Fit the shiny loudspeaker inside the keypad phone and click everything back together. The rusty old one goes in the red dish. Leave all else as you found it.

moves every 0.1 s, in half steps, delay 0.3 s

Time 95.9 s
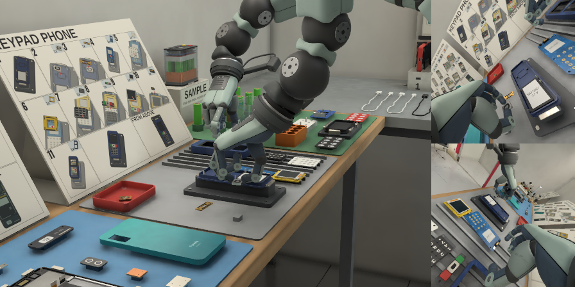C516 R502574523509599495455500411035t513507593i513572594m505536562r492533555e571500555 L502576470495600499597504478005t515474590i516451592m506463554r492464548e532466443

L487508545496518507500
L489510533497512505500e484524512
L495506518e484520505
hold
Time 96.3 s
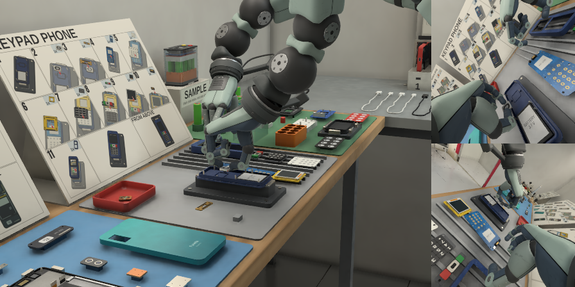C516 R502575523509599495455500411035t513507593i513572594m505536562r492533555e571500555 L498576483487599495591510459005t515474590i516451592m506463554r492464548e533470448

L501500498
hold
hold
L501498498
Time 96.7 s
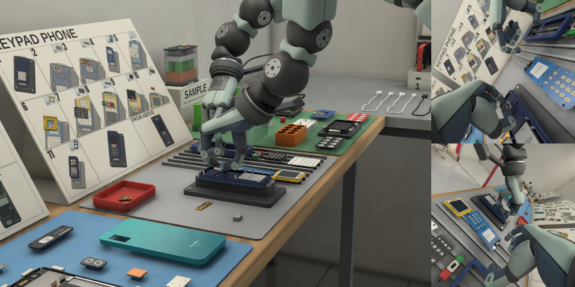C516 R502575523509599495455500411035t513507593i513572594m505536562r492533555e571499555 L496578486486599494589511456005t515474590i516451592m506463554r492464548e531472449

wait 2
L501502498505498498500
L500506496511496497500
L498508495512496495500
L499506497509496496500
L501506498
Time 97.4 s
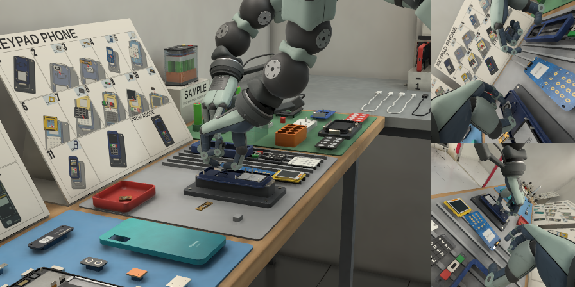C516 R502575523509599495455500411035t513507593i513572594m505536562r492533555e571499555 L496578486487599498590511458005t515474590i516451592m506463554r492464548e530472448

L503504499
L504502500
L505500498
L505500498
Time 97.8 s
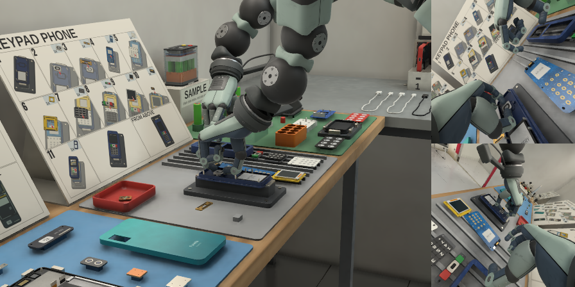C516 R502575523509599495455500411035t513507593i513572594m505536562r492533555e571499555 L496580486489599502591511460005t515474590i516451592m506463554r492464548e528473447

L504498500
Lt500496499i500505498
hold
hold
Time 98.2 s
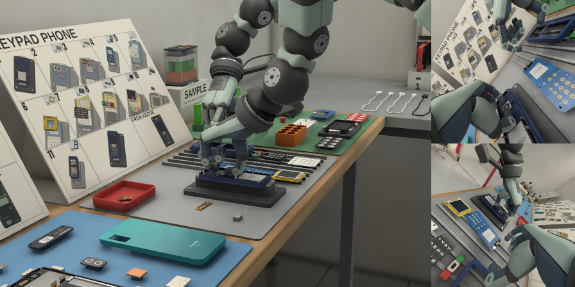C516 R502575523509599495455500411035t513507593i513572594m505536562r492533555e571499555 L497580486488599502591511460005t515474590i516451592m506463554r492464548e528473448

Lt500498500i500502499
Lt501500500i501500500
Lt500501500i500499500
hold
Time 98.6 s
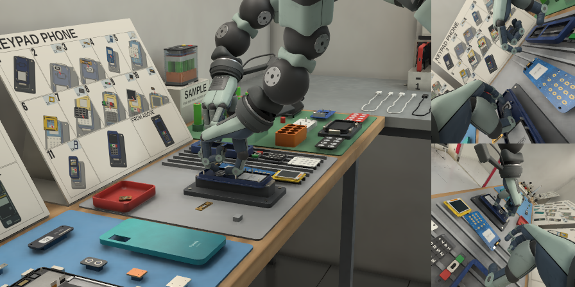C516 R502575523509599495455500411035t513507593i513572594m505536562r492533555e571499555 L497580487488599502591511460005t514474591i515451592m506463554r492464548e528473448

Lt500502500i500498500
Lt500503500
Lt500505500i500496500
Lt500505500
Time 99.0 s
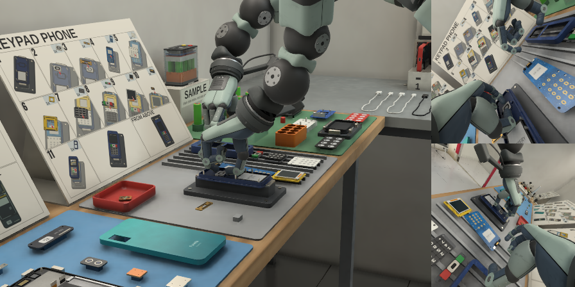C516 R502575523509599495455500411035t513507593i513572594m505536562r492533555e571499555 L497580487488599502591511460006t514475590i515450592m506463554r492464548e528473448

Lt500505500
hold
hold
hold
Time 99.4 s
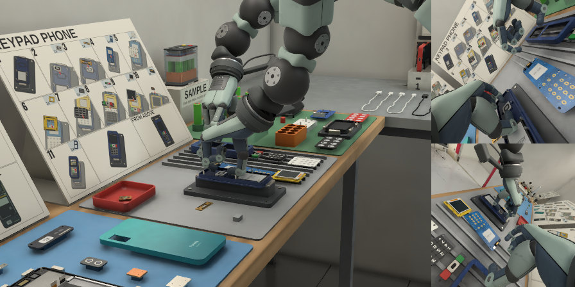C516 R502575523509599495455500411035t513507593i513572594m505536562r492533555e571499555 L497580487488599502591511460012t514479590i515446592m506463554r492464548e528473448

L502488496t500501500
L500478491i499499499m500500508r500502507
L490476472500506496500t500496500
L481484451499510490500t500498500i500501499m500500506
L472498435498512487500t500500501i500499500m500500503
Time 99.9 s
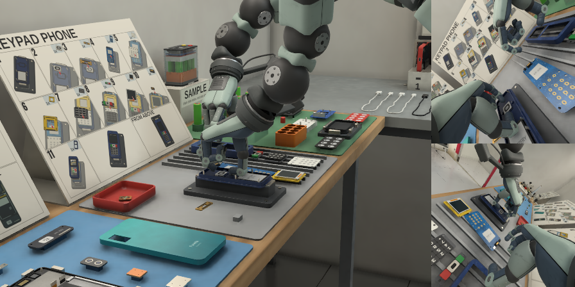C516 R502575523509599495455500411035t513507593i513572594m505536562r492533555e571500555 L497578486489599502591511460014t514481590i515446592m506463554r492464548e529471446

L472512430496514486500t500498500
L479522446499510490500i500501500m499500500
L489524467498504495500t500496499i500504499m500500498r500500498
L496514486t500498500i500500501m499500500r500500501
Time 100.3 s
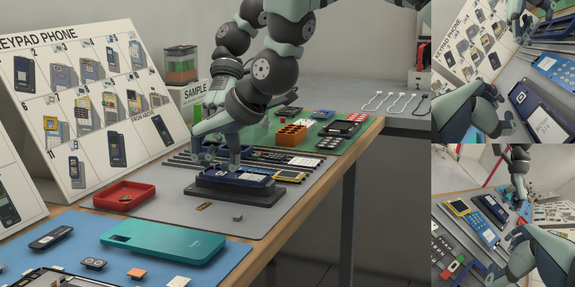C516 R502575523509599495455500411035t513507593i513572594m505536562r492533555e571500555 L492577476496600501588504453013t514480590i515445591m506463562r492466555e521469429

L499504497500500500500m500500501r500500501
Li500498501
hold
hold
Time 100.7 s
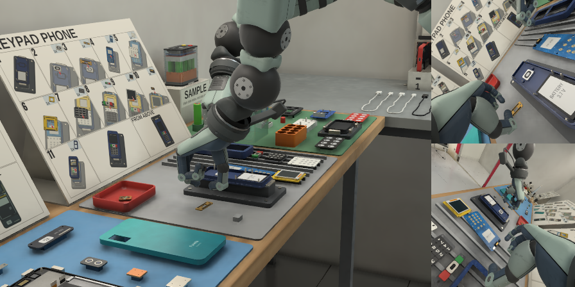C516 R502575523509599495455500411035t513507593i513572594m505536562r492533555e571499555 L490581469500600499587500450009t514476590i515446591m505464561r492466555e517471425

hold
hold
L501510498
L501522498501502503500
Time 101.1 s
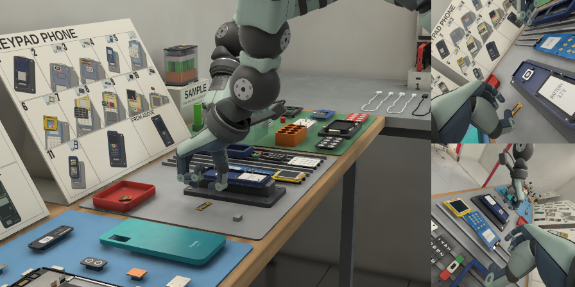C516 R502575523509599495455500411035t513507593i513572594m505536562r492533555e571499555 L490581469500600500587500450009t514476590i515445592m505464563r492466556e517471425

L498526499
L500522500501502503500
L500516500
L501512498
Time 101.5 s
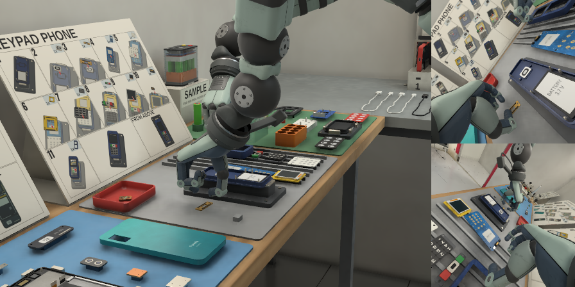C516 R502575523509599495455500411035t513507593i513572594m505536562r492533555e571499555 L490585469499600500586501449009t514476590i515445592m505464563r492466556e515474426

L501506498
hold
hold
hold
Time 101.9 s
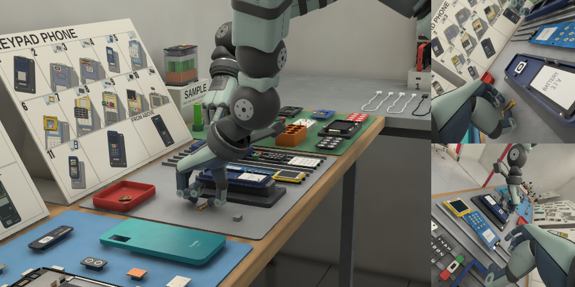C516 R502575523509599495455500411035t513507593i513572594m505536562r492533555e571499555 L489588469498600500586502449009t514476590i515445592m505464563r492466556e514476427

L503500499
L503502499
hold
L500502500t500498500i500502500
Lt500495500i500505500
Li500505500
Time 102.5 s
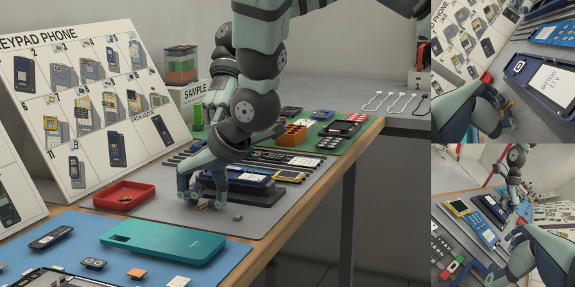C516 R502575523509599495455500411035t513507593i513572594m505536562r492533555e571499555 L490588469498600500586502449009t514476590i515445592m505464563r492466556e514477427

Li500505500
Li500505500
Lt500499500i500505500
Lt500503500i500501500
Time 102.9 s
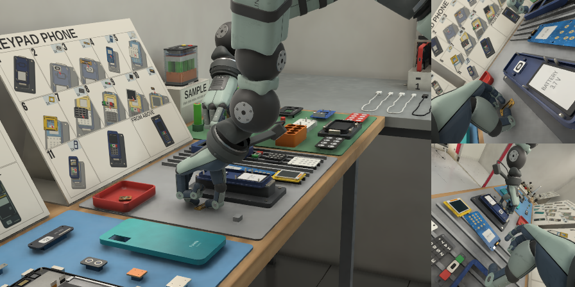C516 R502575523509599495455500411035t513507593i513572594m505536562r492533555e571499555 L489588469498600500586502449003t514472591i515450592m505464563r492466556e514477427

L504502497t501500498i501502498m500500499r500500499
Lt501498498i501503498m500500497r500500497
Lt501496499i501504499
Lt500496499m500500497
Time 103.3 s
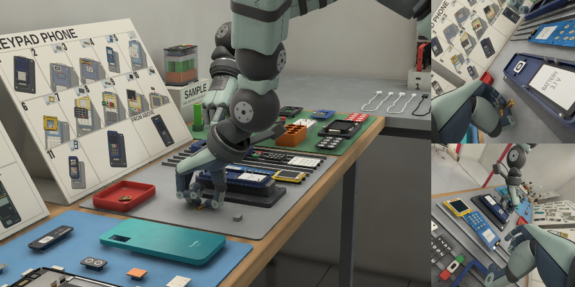C516 R502575523509599495455500411035t513507593i513572594m505536562r492533555e571499555 L489589469498600500586502449003t514473590i515452591m505464562r492466556e514477427

Lm500500497r500500498
Lr500500498
L501498498m500500497r500500498
L503492499
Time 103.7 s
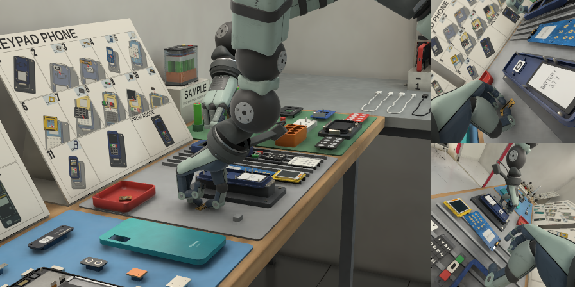C516 R502575523509599495455500411035t513507593i513572594m505536562r492533555e571499555 L489589469498600500586502449002t515473590i516452592m505463559r492466553e514477427

L502482501i500504498m500500498r500499498
L503464504
L505452507
L512454520500496500500
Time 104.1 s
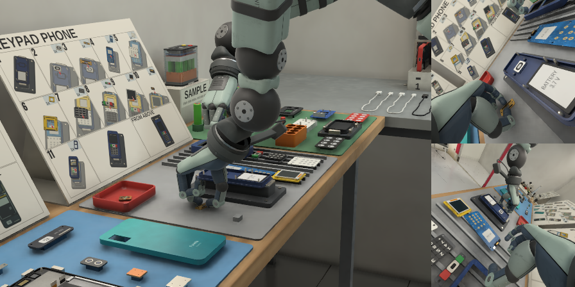C516 R502575523509599495455500411035t513507593i513572594m505536562r492533555e571500555 L490587469498600500586502449002t515473590i516452592m505463556r492466551e514476427

L518464537498494499500
L522480555498492499500
L526496564498490499500
L524504556499492497500
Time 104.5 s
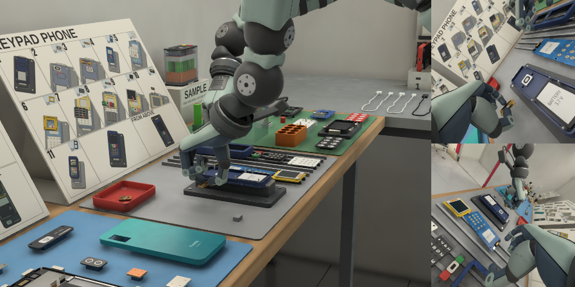C516 R502574523509599495455500411035t513507593i513572594m505536562r492533555e571499555 L492578474498600500587502451002t515473590i515452592m505463555r492465549e520469429

L517502539501494498500
L509500516
hold
hold
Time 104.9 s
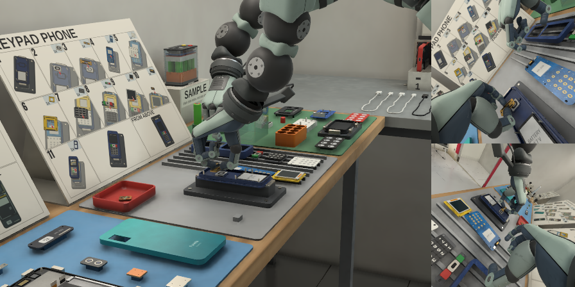C516 R502575524509599495455500411035t513507593i513572594m505536562r492533555e571499555 L496578486500600499590500456002t515473590i515452592m505463555r492465549e525470440

hold
hold
hold
hold
L501502498498496499500
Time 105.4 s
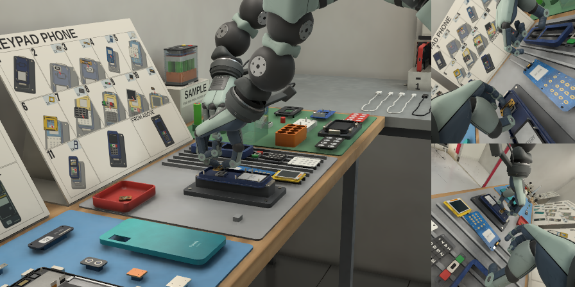C516 R502575523509599495455500411035t513507593i513572594m505536562r492533555e571499555 L496578486499600500590500457002t515473590i515452592m505463555r492465549e526470441

L501504498496492498500
L503506499496492498500
L501504498498494499500
L501504498
L501506498
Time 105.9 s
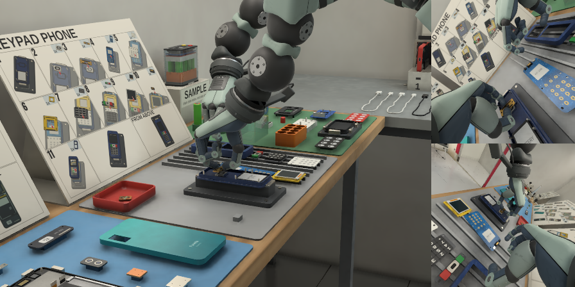C516 R502575523509599495455500411035t513507593i513572594m505536562r492533555e571499555 L496579486501600498592499461002t515473590i515452592m505463555r492465549e526471442

hold
hold
hold
Lt500498499i500502499
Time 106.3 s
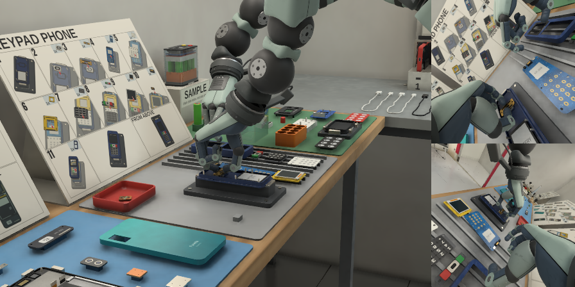C516 R502575523509599495455500411035t513507593i513572594m505536562r492533555e571499555 L496580486501600498592498462002t515473591i515453592m505463555r492465549e526472443

Lt500501500i500501500
Li500499500
Lt500501500
Lt500501500i500497500
Lt500504500i499494500m500500502r500501503
Lt500503500i499494500m500500505r500501504
Lt500501500m500500505r500501505
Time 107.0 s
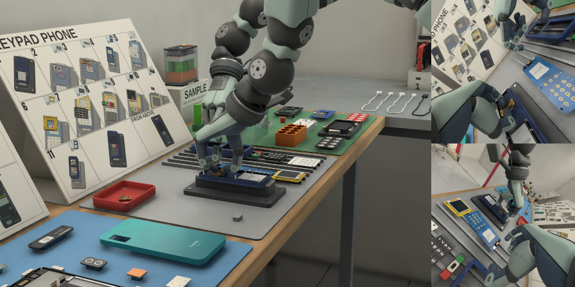C516 R502575523509599495455500411035t513507593i513572594m505536562r492533555e571499555 L496580486501600498592498462004t514474591i515452592m505463555r492465549e526472443

Lm500500505
Lr500500502
hold
Lr500500501
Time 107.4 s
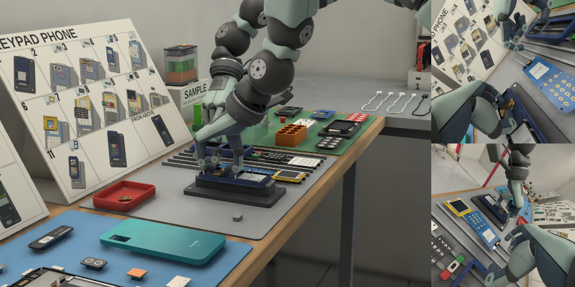C516 R502575523509599495455500411035t513507593i513572594m505536562r492533555e571499555 L496580486501600498592498462009t514476591i515446592m505464560r492466554e526472443

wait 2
L501494498502502501500
L502488496502504501500
L502488496503506504500
L503492499503508504500
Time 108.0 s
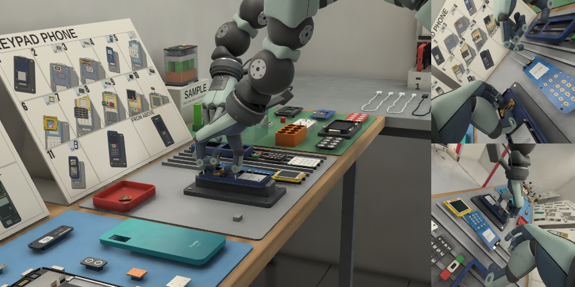C516 R502575523509599495455500411035t513507593i513572594m505536562r492533555e571499555 L496579486501600498592499461009t514476591i514445592m505464562r492466556e526472443

hold
L501498498
hold
Lt500497500i500504500
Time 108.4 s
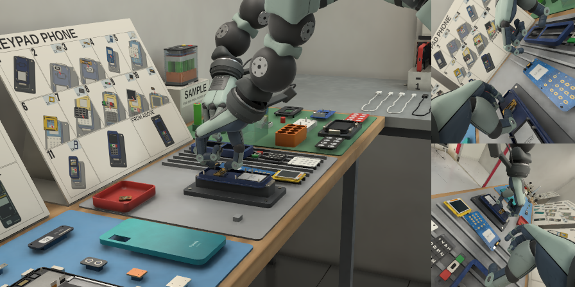C516 R502575523509599495455500411035t513507593i513572594m505536562r492533555e571499555 L497578486499600499590501457009t514476591i514445592m505464562r492466556e526470441

Lt500495500i501505500
Lt500496500i501505500
Li501505500
Lt500499500i500505500
Lt500499500i500505500
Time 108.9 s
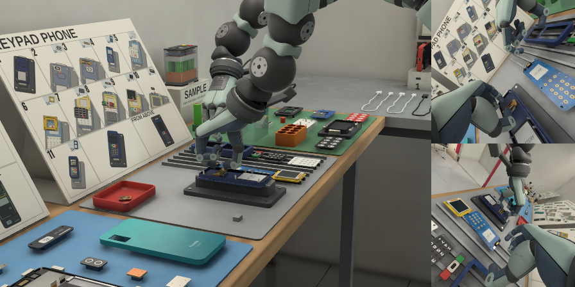C516 R502575523509599495455500411035t513507593i513572594m505536562r492533555e571499555 L497578486499600499590501457003t514472591i515449592m505464562r492466556e526470441

Lt500497500i500505499
Lt500496500i501504499
Lt500496500
Lt500496500
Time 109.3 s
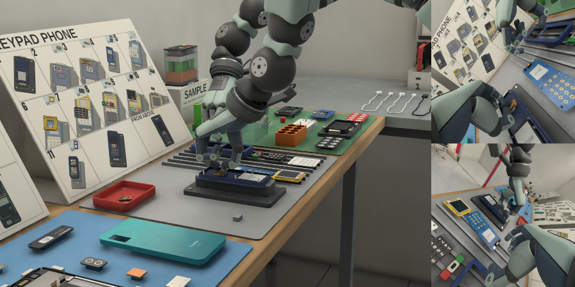C516 R502575523509599495455500411035t513507593i513572594m505536562r492533555e571499555 L496578486499600499590501457000t514470591i516455592m505464562r492466556e526470441

Lt500496500i500501500
Lt500499499
Lt500498498i500503498m500500499r500500498
Lm500500498
Lm500500497r500500497
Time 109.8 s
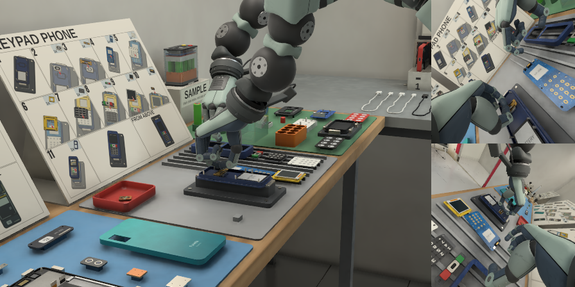C516 R502575523509599495455500411035t513507593i513572594m505536562r492533555e571499555 L497578486499600499590501457000t514467590i516457591m505464562r492466555e526470441

L501504498t501498499
L501512498m500500498r500500498
L501516498m500500498r500499498
L501518498
L504518497t501495498i501504498
Lt502489495i502509495
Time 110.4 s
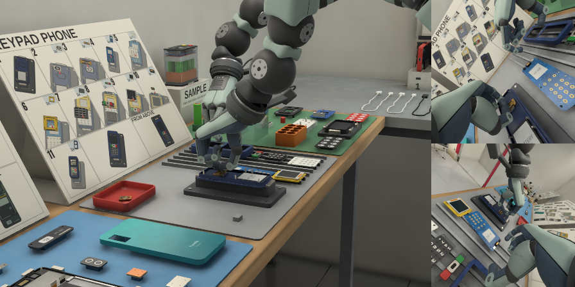C516 R502575523509599495455500411035t513507593i513572594m505536562r492533555e571499555 L496580486499600499590501457000t515467590i516458591m505464559r492466552e525472442

Lt503484491i503514491m500499498r500500498
Lm500500497
Li503513492
Lm500500498r500499498
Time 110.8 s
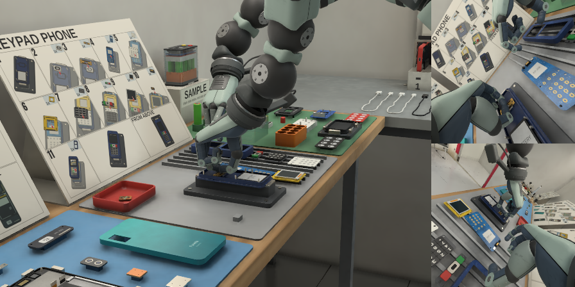C516 R503574523509599495455500411035t513507593i513572594m505536562r492533555e571500555 L496580486498600500590502457000t515467589i517458590m505464557r492465551e525472443

Lm500499498
R503498490499504497500t500501499i500499498 L504504497t502488494i502510494
R508498473497508494500 L504488497t502490496i502508496r500499499
R515504451494512490500i500499499 L497468485498504499500t501494498i501505498
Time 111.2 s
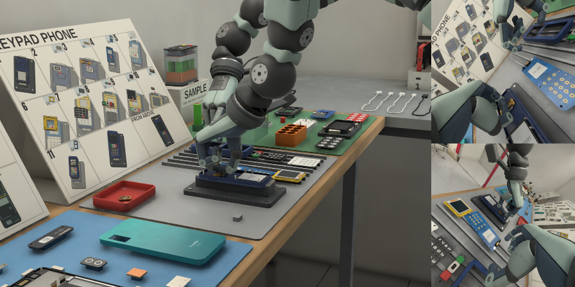C516 R503574523509599495455500411035t513507593i513572594m505536562r492533555e571500555 L496580486498600500590502457000t515467589i516458590m505463554r492465548e525472443

R522514435492516489500 L486452463500510500500t500507505i499491505m500500502r500501503
R524524435494514490500 L475452437502516501500t499522507i497473508m500501506r500501505
R518530450497508494500 L465464417500520500500t498530507i496467507m500502507r500502508
R509526471 L458472409500522500500t498525504m500501507
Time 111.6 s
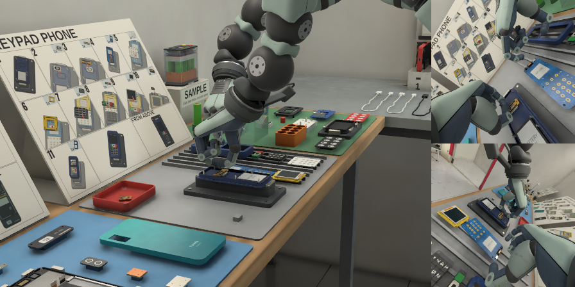C516 R505576514515598490448500415033t513508592i513571593m505536562r492533555e572501556 L495575483499600499589500454000t514467591i517457592m505462553r492464548e526467436

R502514488498500499500 L457476406500524500500e476500360
L461476408500524500500
R503498499 L464476412500522500500
L468478426500520500500
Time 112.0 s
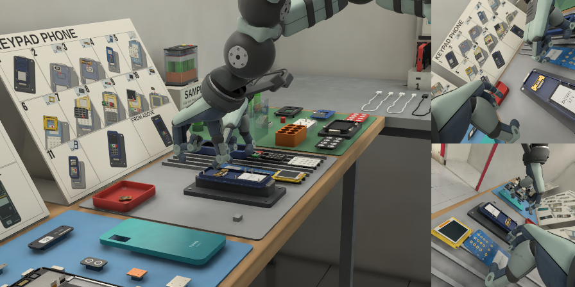C516 R507581507518598488445500417033t513508592i513571593m505536562r492533555e571504555 L487568464499600500580501441038t512495598i513426599m505464561r492466555e521464409

L475484445500516500500
L485490469
L495496488499504502500
L501498498
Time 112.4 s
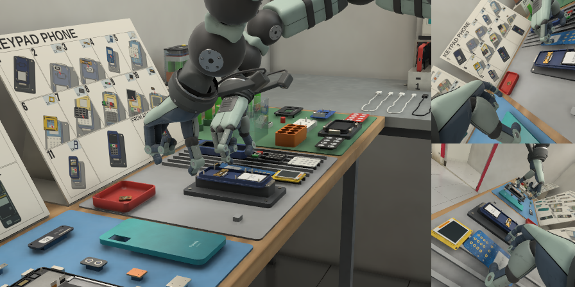C516 R508581507518598488445500417033t513508592i513571593m505536562r492533555e571504556 L480564448499600500571501430040t512497598i513425599m505464562r492466555e523466387

hold
hold
hold
hold
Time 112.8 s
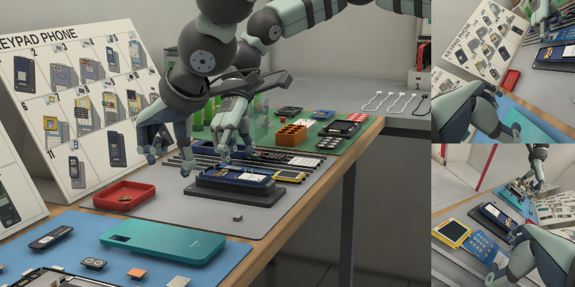C516 R508581507518598488445500417033t513508592i513571593m505536562r492533555e571505555 L479564446499600500570501428040t512497598i513425599m505464562r492466555e523466385

R502500501
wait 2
R502498501
hold
R502500501
R504510502
R504520502
R502522501
R502518501
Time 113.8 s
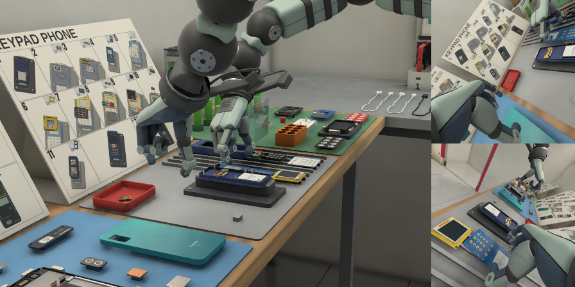C516 R508582508518598488445500417033t513508592i513571593m505536562r492533555e571505555 L479564446499600500570501428040t512497598i513425599m505464562r492466555e523466385

R502514501
R502510501
R503506499
hold
